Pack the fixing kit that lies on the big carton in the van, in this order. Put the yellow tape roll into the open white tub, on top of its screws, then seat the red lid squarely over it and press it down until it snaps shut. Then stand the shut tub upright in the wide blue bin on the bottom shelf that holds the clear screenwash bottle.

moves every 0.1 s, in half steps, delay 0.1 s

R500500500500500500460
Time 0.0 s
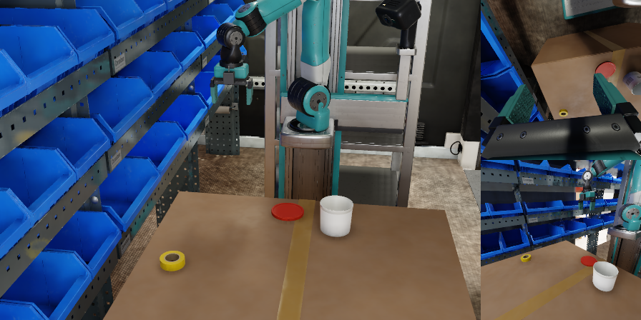C524 R492640666500600500598500482094e556558697

R501502488499492502460
R499504470498480503460
R497508444497464505460
R494512421494448508500
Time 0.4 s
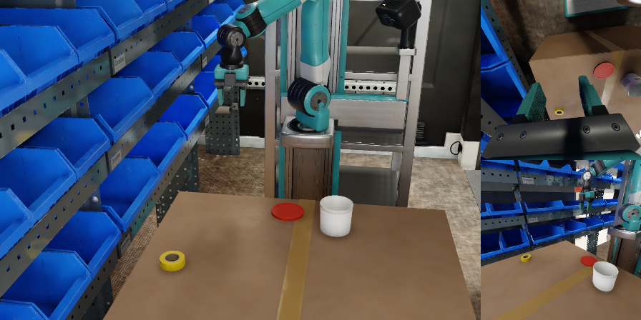C524 R492641662499600499600501491043e555558697

R493516403492436512500
R493518396493430514500
R491520392493428517500
R488522393495428518500
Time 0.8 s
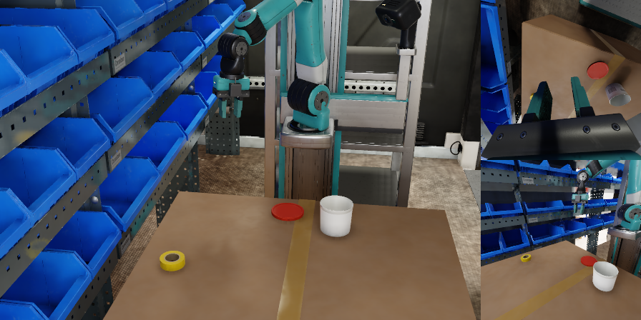C524 R490644643492599493593510536033e548558692

R486524393495430521500
R483526394496430524500
R478528393496430527500
R474530393498432528500
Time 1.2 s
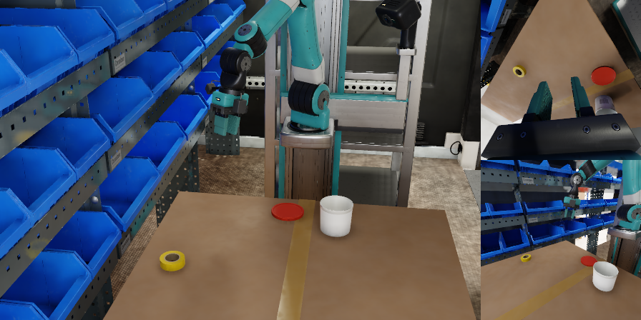C524 R486650618482597483556525579033e538561678

R470530395499434530500
R466532394499434533500
R461532391500434536500
R457534389501436537500
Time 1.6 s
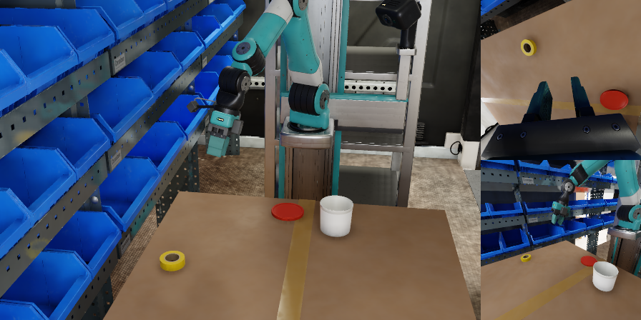C524 R481656599472592473514531594033e533565667

R453532391502438540500
R449532390503440546500
R445528390503442548500
R442526390503446548500
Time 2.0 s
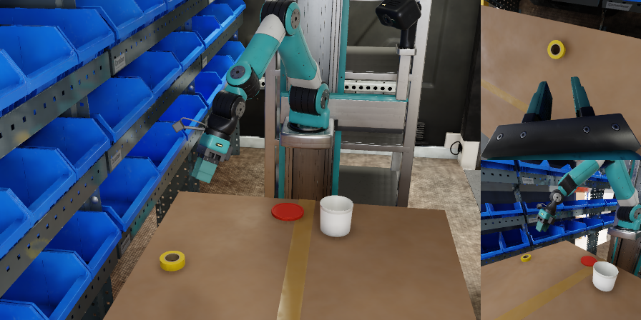C524 R471663576461583461465526590033e526575651

R444522397503452546500
R451518409504460544500
R461512432502470536500
R472508452500480524500
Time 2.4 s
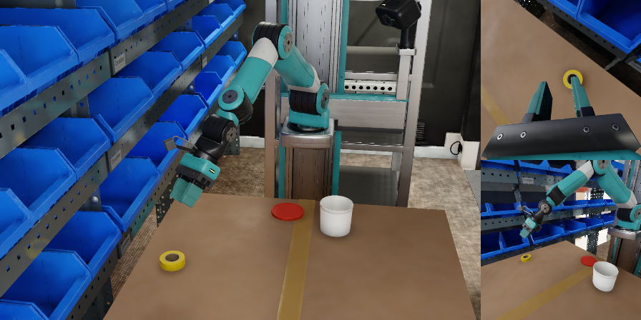C524 R460668554451570448431505572033e520591636

R482502476498490513500
hold
hold
hold
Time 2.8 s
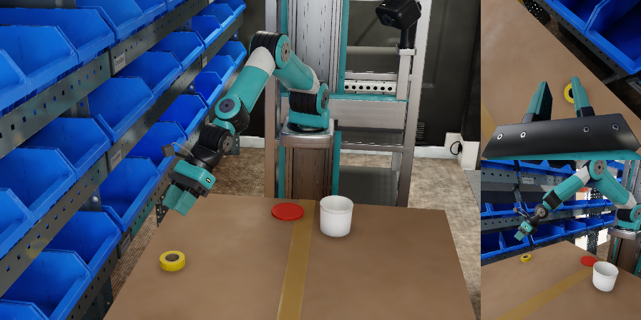C524 R458668551449567446428501569033e518593634

hold
R500504500
R500516500e500516500
R500532500e500534500
R500548500e500546500
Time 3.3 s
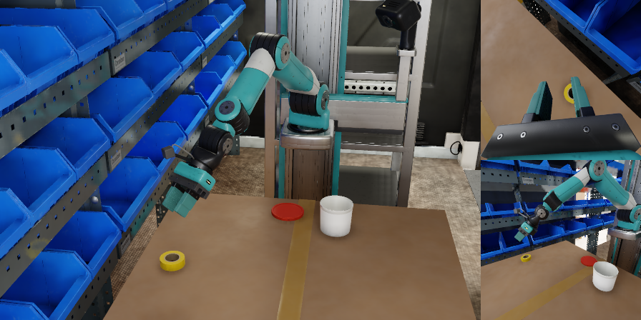C524 R458672551449567446428501569033e518597634

R500554500e499550497
R500554500e499550497
R500550500e501548498
R500544500e500546500
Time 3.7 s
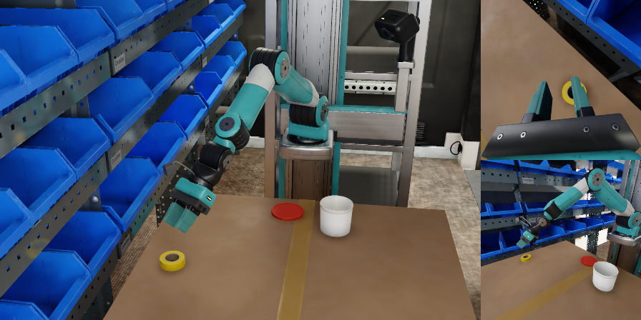C524 R458681551449567446428501569033e518604634

R500544500e500544500
R500540500e500542500
R500538500e502540501
R500528500e502536504
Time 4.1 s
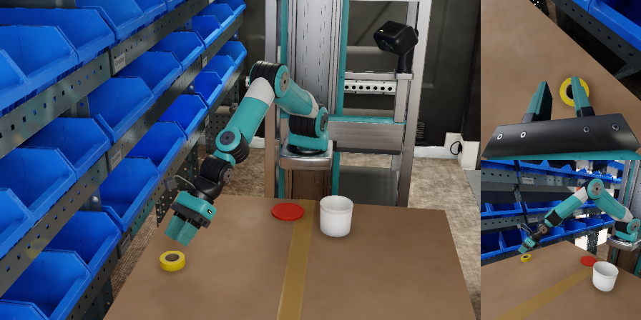C524 R458691551449567446428501569033e518616634

hold
hold
hold
hold
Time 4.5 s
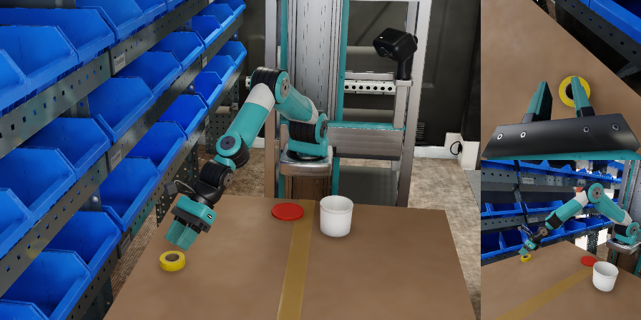C524 R458693551449567446428501569033e518618634

hold
R498518492
R497534486500498500500
R497540486
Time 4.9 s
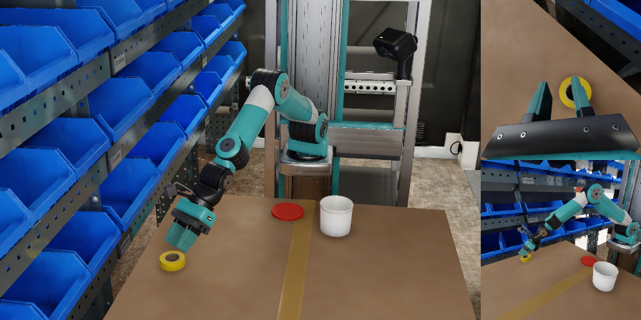C524 R458695550449567446428501569033e518619634

R498534489
R499534494
R501528498
R500516500
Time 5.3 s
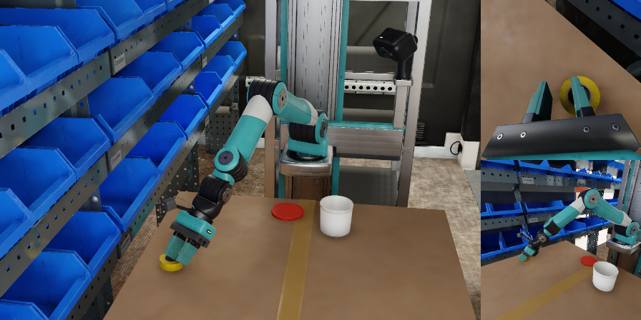C524 R457703548450567445427501568033e516625630

hold
hold
R500500500500500500467
hold
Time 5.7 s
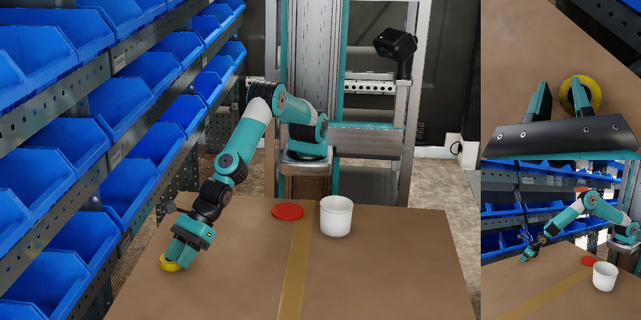C524 R457703548450567445427501568020e516625630

hold
hold
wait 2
R507484505
R518466510
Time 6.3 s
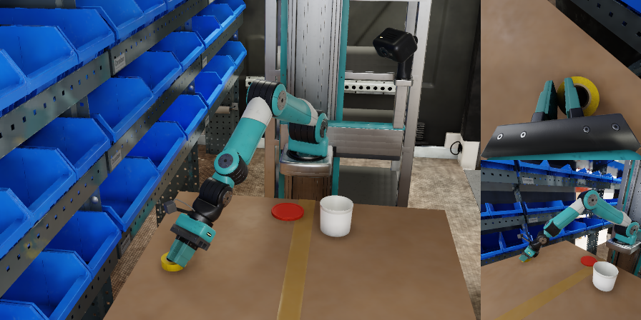C524 R458703549450567445427501568015e516625630

R542452517499500497500
R564452527502498494500
R585454536502498489500
R591458540502498487500
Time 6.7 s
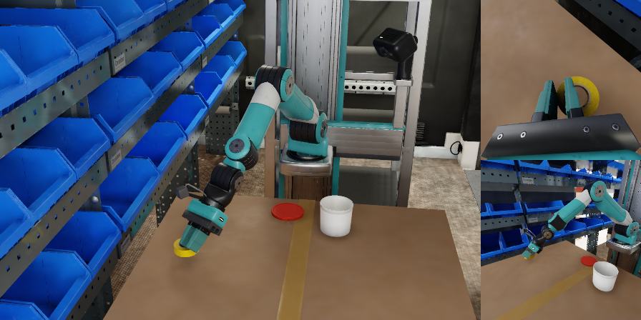C524 R470693554453569445426504568015e524613636

R596462541502498487500
R596462541502496487500
R597462542502496487500
R597460542502498487500
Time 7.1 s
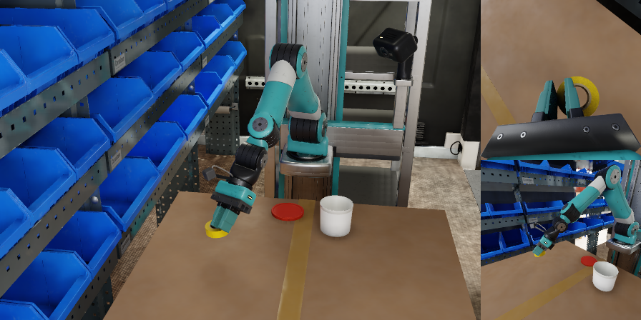C524 R489685562461573445426510566015e534601646

R597460542502498487500
R596462541502498487500
R597464542503496485500
R598468540503496485500
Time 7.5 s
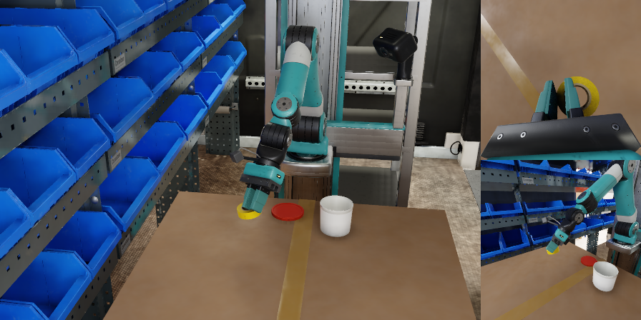C524 R509677571469577445426516565015e543592658

R602474543502496482500
R605482545502496479500
R603494544503496478500
R607500546504496476500
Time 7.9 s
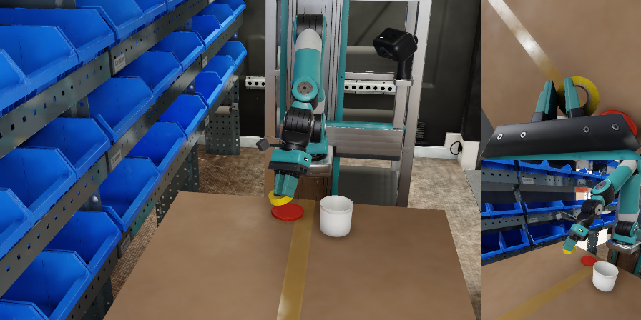C524 R528673579479581445427524564015e548588667

R605504545504494476500
R605504545502494475500
R596504541501496477500
R586502537502496479500
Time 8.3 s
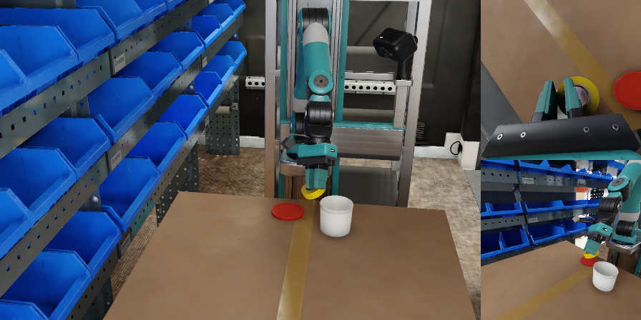C524 R551674589496584446430536562015e553585678

R567502526503496485500
R544502518502498489500
R522500507
R508498503
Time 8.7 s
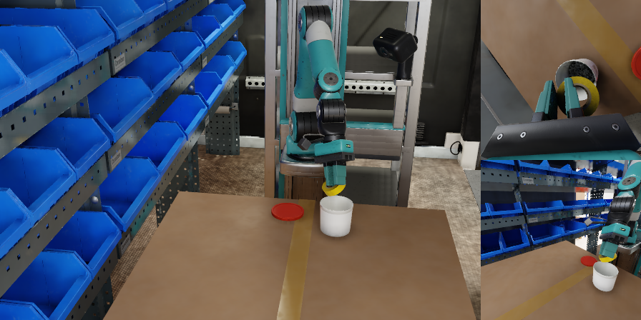C524 R562674593504585447432541561015e554584681

hold
hold
R504508491501488506500
R508516481504476512500
